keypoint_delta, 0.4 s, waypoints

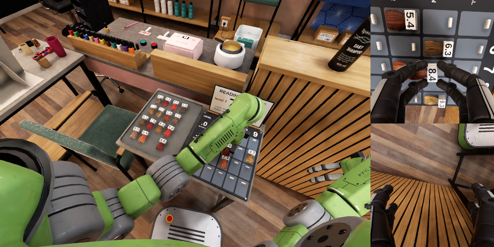R 552 614 158, 0 100 0, -98 0 18, 126, tips 18 -74 147, 18 74 147, -18 74 147, -18 -74 147. L 184 625 305, 0 100 1, 41 -1 91, 14, tips 19 15 146, 18 -15 147, -18 -14 146, -18 15 146. Base. Head 10 56. Camera 688, 0 83 55, 100 0 0

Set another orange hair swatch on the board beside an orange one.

R500500500500500500500500500 L535516441497499485508499511t500498499i500502500m500501500r500499500 B500500500
